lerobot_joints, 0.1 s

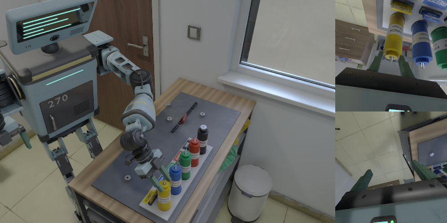R joints 125 68 -80 117 -72 108 -137, 375 -333 358, 9 1 -100, -17 99 0, 110. L joints 103 1 -99 53 58 -70 76, 696 41 170, 59 16 -79, -26 96 0, 44. Torso joints 489. Base. Camera 1141 -373 1025, -55 54 -64, 70 72 0
{"right_j1.pos": 125.1, "right_j2.pos": 67.6, "right_j3.pos": -80.0, "right_j4.pos": 117.3, "right_j5.pos": -72.5, "right_j6.pos": 108.1, "right_j7.pos": -136.6, "right_grip.pos": 100, "left_j1.pos": 103.4, "left_j2.pos": 1.0, "left_j3.pos": -98.6, "left_j4.pos": 52.9, "left_j5.pos": 57.8, "left_j6.pos": -70.0, "left_j7.pos": 76.0, "left_grip.pos": 40, "t1.pos": 489.4, "forward.pos": 0.0, "left.pos": 0.0, "turn_left.pos": 0.0}

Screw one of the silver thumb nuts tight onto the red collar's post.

{"right_j1.pos": 125.1, "right_j2.pos": 67.6, "right_j3.pos": -80.0, "right_j4.pos": 117.3, "right_j5.pos": -72.5, "right_j6.pos": 108.1, "right_j7.pos": -136.6, "right_grip.pos": 100, "left_j1.pos": 104.5, "left_j2.pos": 1.3, "left_j3.pos": -97.7, "left_j4.pos": 53.3, "left_j5.pos": 58.4, "left_j6.pos": -71.2, "left_j7.pos": 75.2, "left_grip.pos": 40, "t1.pos": 489.5, "forward.pos": 0.0, "left.pos": 0.0, "turn_left.pos": 0.0}
